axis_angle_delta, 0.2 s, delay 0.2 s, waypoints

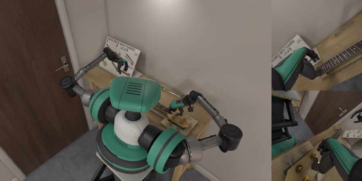R 430 -17 937, 1 1 -100, -43 90 0, 14, tips 17 27 106, 17 67 108, 7 44 74, -10 40 66, -21 39 59. L 417 464 1079, -1 0 -100, -100 1 1, 33, tips 15 -23 124, 23 -71 125, 6 -71 125, -10 -40 66, -21 -39 60. Base. Camera -370 -400 1890, 56 51 -65, 68 -73 0

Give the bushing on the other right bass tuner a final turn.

right position: 0.0 -0.1 -2.7; rotation: -0.70 0.60 0.38 0.4; gripper: 1.4; thumb: 0.0 0.0 0.0; index: 0.0 0.1 0.0; middle: 0.0 0.0 0.0; ring: 0.0 0.0 0.0; little: -0.1 0.0 0.0
left position: 0.0 0.0 0.1; rotation: -0.02 -0.02 -1.00 0.5; gripper: 3.4; thumb: 0.0 0.1 0.0; index: 0.0 0.0 -0.1; middle: 0.0 0.0 0.0; ring: 0.0 0.0 0.0; little: 0.0 0.0 0.0
base: 0.0 0.1 0.0
